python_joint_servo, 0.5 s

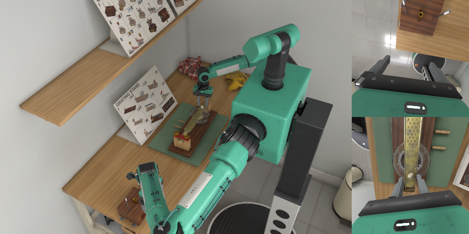R joints 42 56 -65 100 68 -76 -67, 520 -331 123, -3 10 -99, 96 28 0, 36. L joints 31 82 -58 126 68 -73 46, 379 405 201, -1 0 -100, 1 -100 0, 110. Torso joints 842. Base. Camera -179 1010 1483, 40 -60 -69, -86 -51 -6
right.servo_j([0.738, 0.983, -1.128, 1.742, 1.192, -1.329, -1.168])
right.gripper.move(0.036)
left.servo_j([0.547, 1.427, -1.019, 2.205, 1.187, -1.282, 0.802])
left.gripper.move(0.110)
torso.move(0.842)
base.move(0.000, 0.000, 0.000)

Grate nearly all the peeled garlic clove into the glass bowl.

right.servo_j([0.771, 0.966, -1.181, 1.778, 1.084, -1.377, -1.293])
